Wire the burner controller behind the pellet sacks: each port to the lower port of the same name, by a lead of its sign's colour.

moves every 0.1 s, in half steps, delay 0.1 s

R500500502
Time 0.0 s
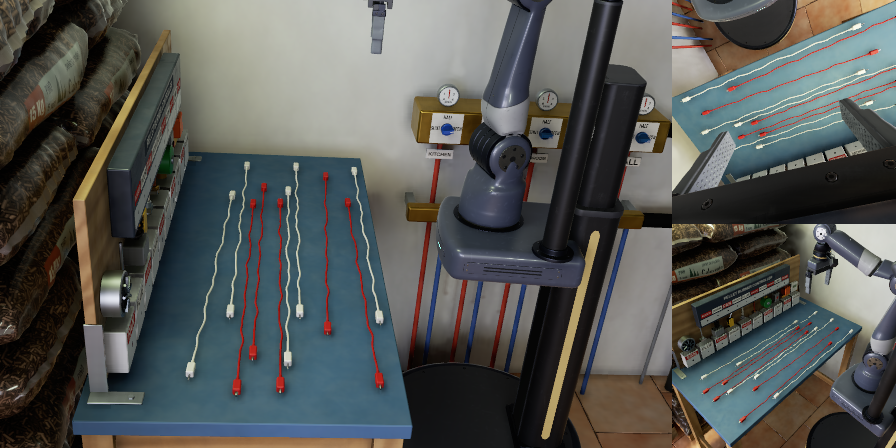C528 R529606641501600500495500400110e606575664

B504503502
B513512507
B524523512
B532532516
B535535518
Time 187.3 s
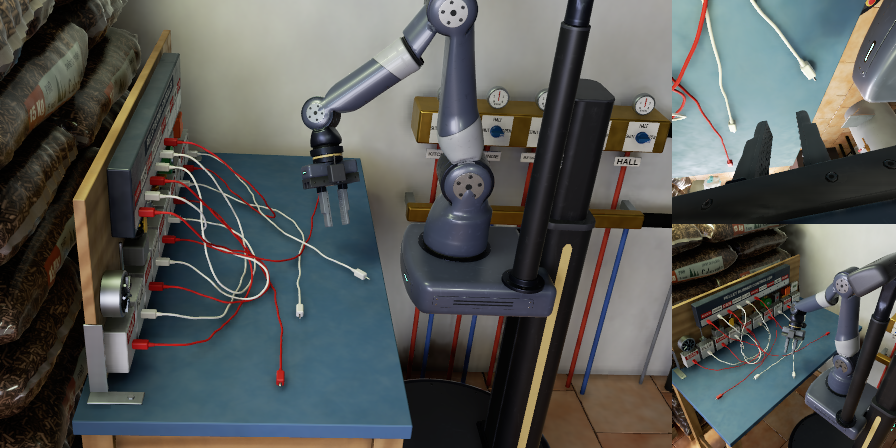C528 R518697616522587455590500543028e564585643

R550554491500468500500
R542550491500472500500
R528536493500482500500
R512516498
R502502502
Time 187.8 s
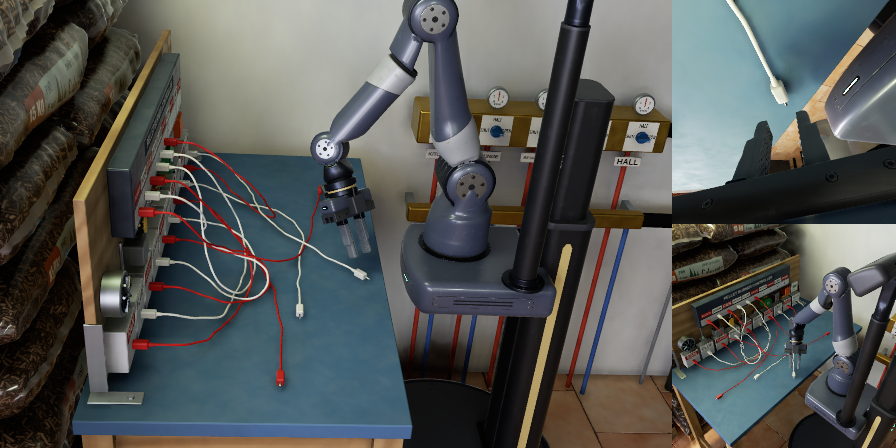C528 R530711613534586463575500567028e554588640

R500500502500500500500
hold
R500512500500496500494
R500532498502492500500
R500546498500492500500
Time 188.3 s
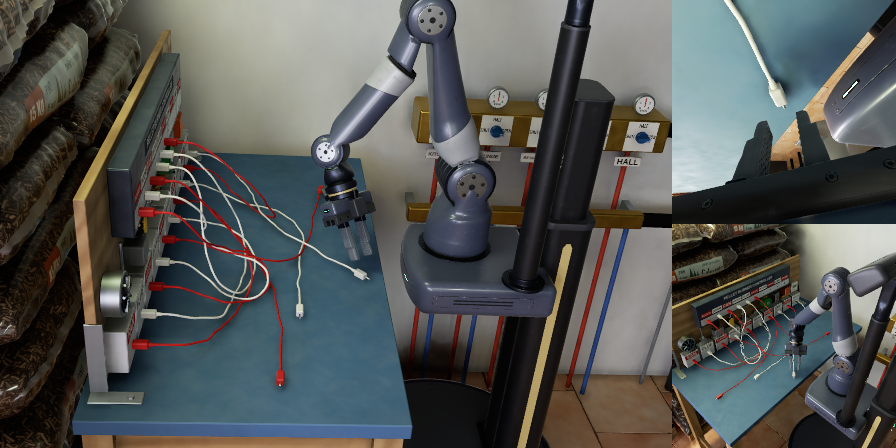C528 R530713613534586463573499568025e552589639

R500546500500496500500
R502532502
R502516500
hold
hold
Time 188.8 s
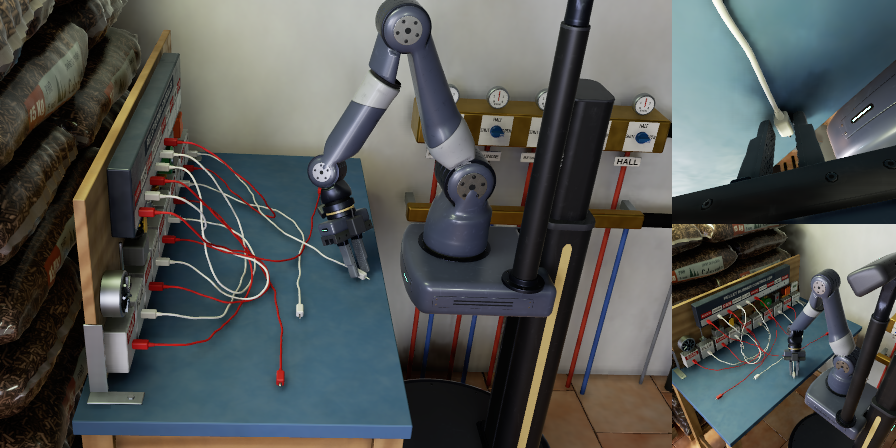C528 R531723613536586465571499571022e541593638

R500498502500500500478
hold
hold
hold
hold
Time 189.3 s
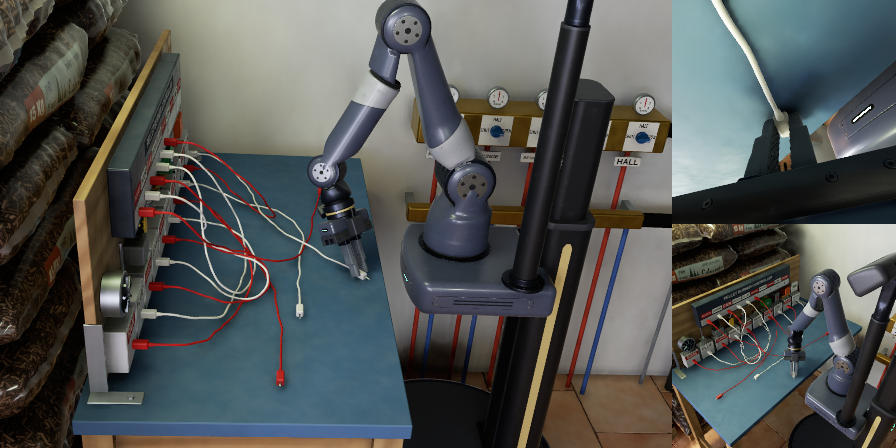C528 R530723613536586465571499571013e542593638

hold
hold
hold
R500500500
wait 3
R500468500500504500500
R498434500500510500500
R496418502500522502500
R494416504498532500500
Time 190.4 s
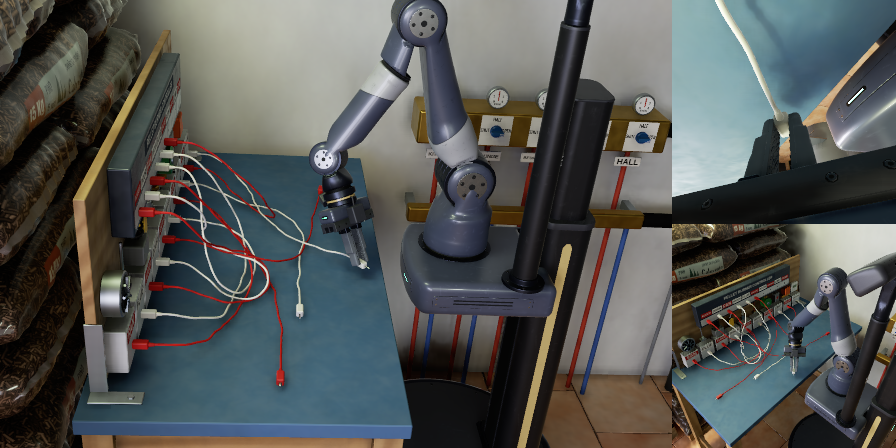C528 R530713613534587463575499566013e549590639

R492428504498534500500
R486440506500536500500
R478448515500536498500
R471452523500536500500
R465456527500536500500
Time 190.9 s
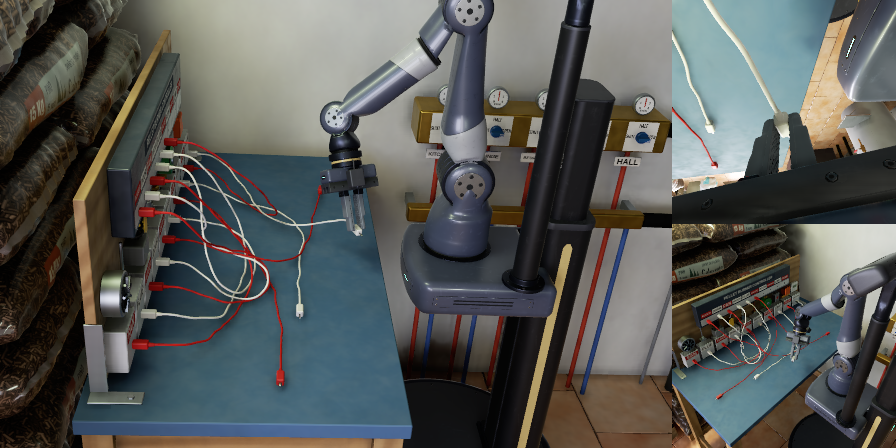C528 R525695615519587454593499537013e572584642

R461460529500536500500
R457460535500536500500
R453460539500538500500
R451464539500536500500
R449464541500536500500
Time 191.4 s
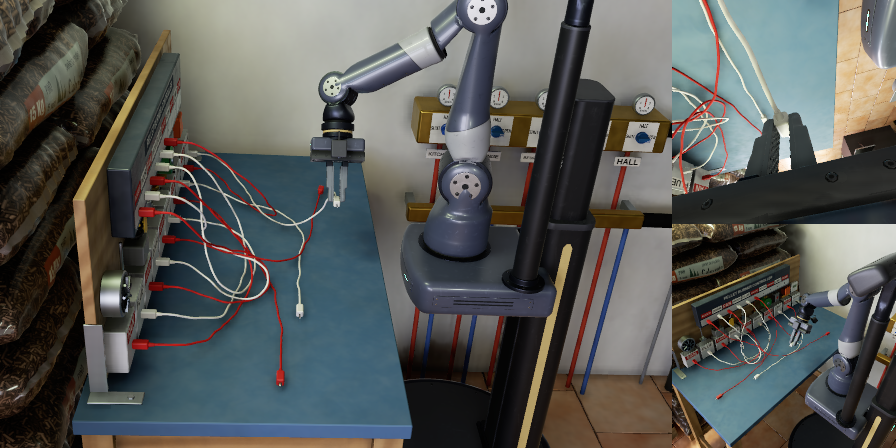C528 R513684624502587450600499503013e579583643

R449464543500536500500
R447464545500536502500
R445466545500536502500
R445468545500536500500
R443468545500538500500
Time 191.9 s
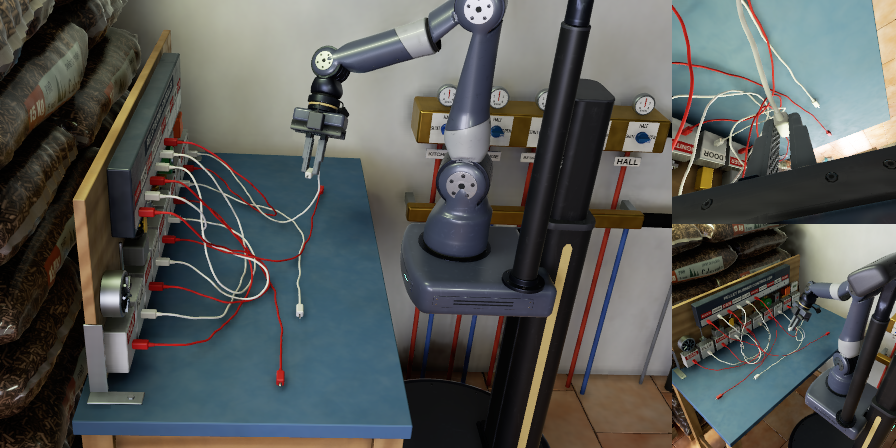C528 R499675636485587452595499469013e579583644

R443468545500538500500
R443468545500536500500
R443470541500536502500
R443470541500536502500
R443470541500536500500
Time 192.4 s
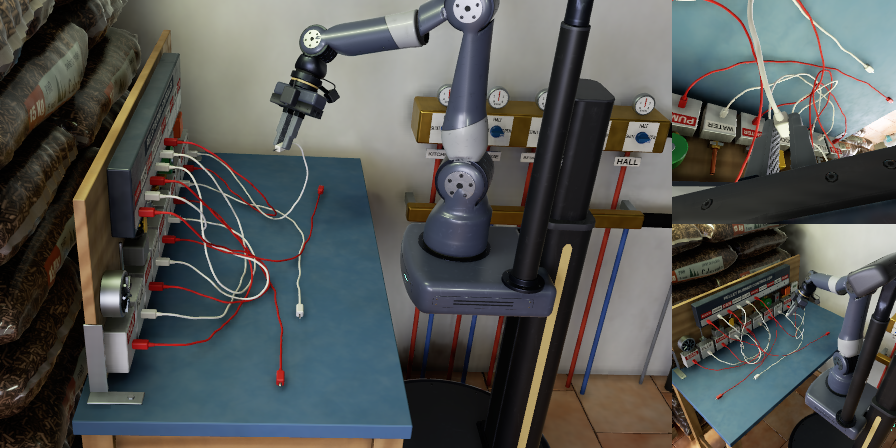C528 R482666648469586460578499437013e575583646

R439472539500536500500
R437476536500536500500
R435478532500538500500
R433480530500538502500
R435484524500536502500
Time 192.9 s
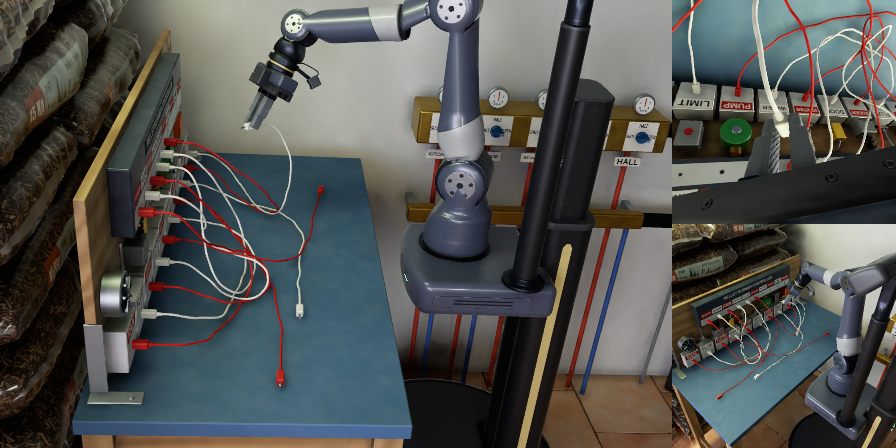C528 R465659658458587473552499414013e568584648

R434488516500536500500
R432496504500536500500
R432506492500536502500
R423516480500536502500
R421522474500534500500
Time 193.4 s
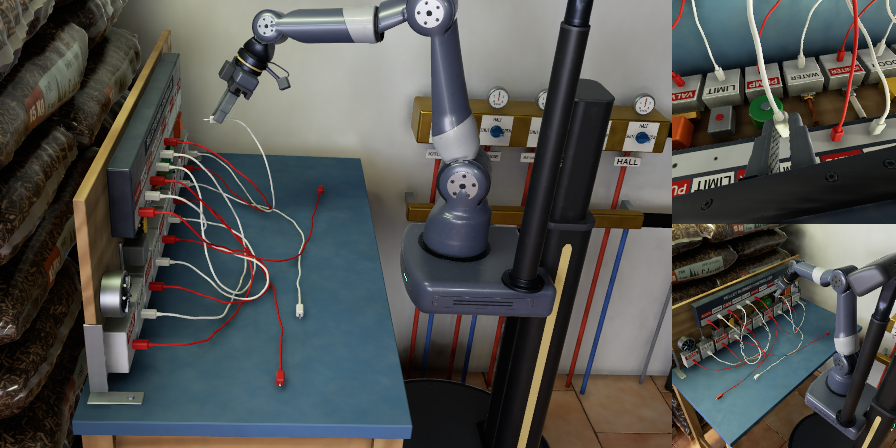C528 R445659660451587490519499402013e556587649

R431524480500524500500
R448520489500512502500
R472512497
hold
hold
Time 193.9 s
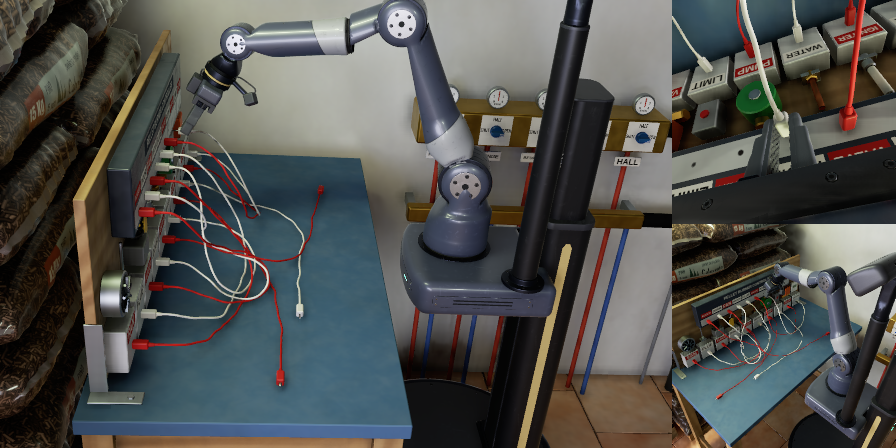C528 R431664656450587497504499400013e542593648

hold
hold
hold
hold
hold
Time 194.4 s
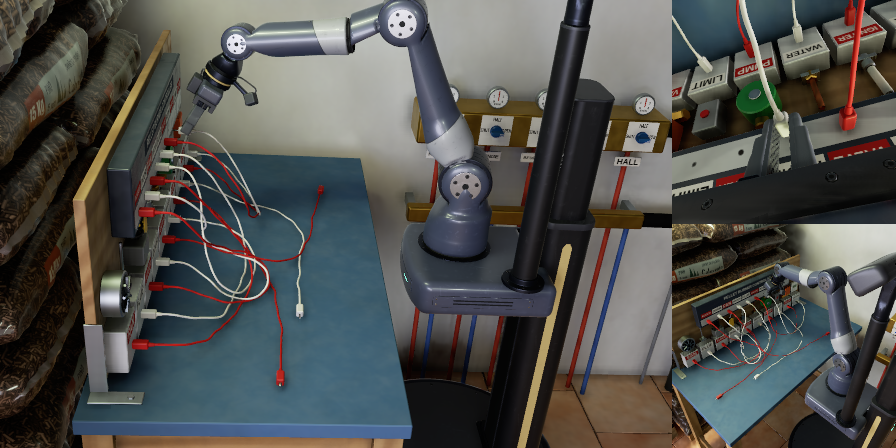C528 R431664656450587497504499400013e543593648

hold
R498498500
R492498500500500498500
R486498500
R484498500
R484498500
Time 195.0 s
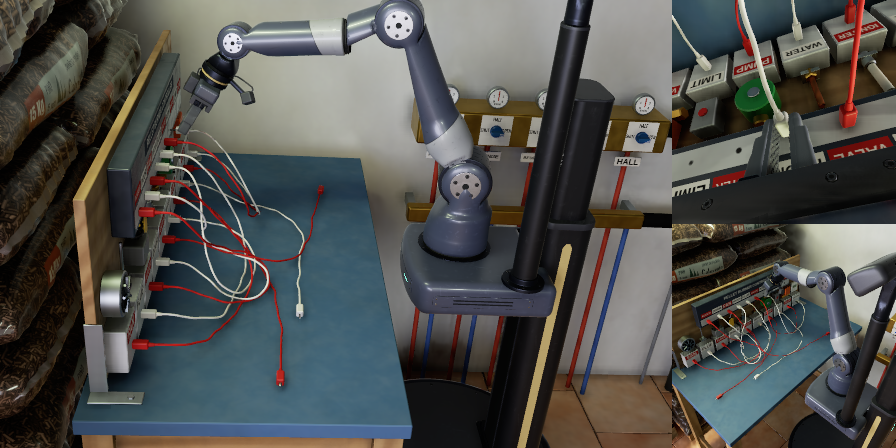C528 R429664656451587497504499400013e540594648

R480494500500500504500
R478494501
R478494501500502506500
R474494501500502510500
R476494501
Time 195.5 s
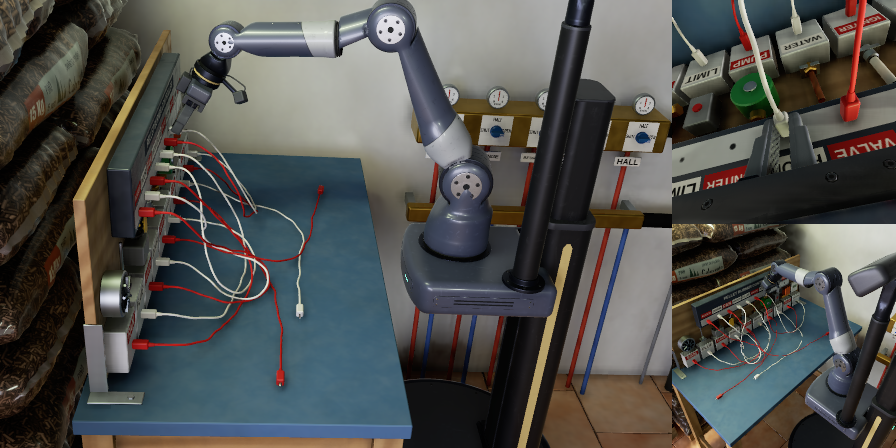C528 R426664655452588498504499400013e537596648

R476494501
R478494501
R486496500500500506500
R496496502500500504500
R500496502
